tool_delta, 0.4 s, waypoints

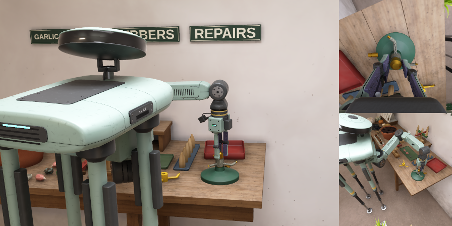R 168 618 1682, 0 100 0, -52 0 -85, 32. Base. Camera 720, -1 26 97, 100 4 0

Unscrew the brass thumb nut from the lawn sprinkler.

R500500500500500581503 B500500500
